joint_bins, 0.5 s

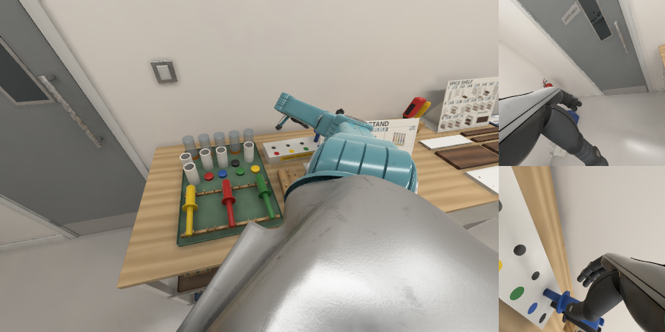R joints -5 69 13 67 14 -76 17, 229 -825 176, -66 -40 -64, 59 -80 -11, 45, tips 15 17 124, 21 76 126, 4 77 126. L joints 104 56 -50 98 78 -109 35, 458 334 529, 0 0 -100, -100 0 0, 96, tips 15 12 123, 21 -106 124, 4 -106 125. Torso joints 420. Base. Head -58 46. Camera 78 -69 618, 37 -59 -72, -85 -53 0

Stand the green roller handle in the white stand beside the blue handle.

81 113 196 178 178 127 76 121 128 128 128 128 128 128 128 128 128 128 128 128 128 128 128 128 255 128 128 128 128 128 128 128 128 128 128 128 128 128 128 128
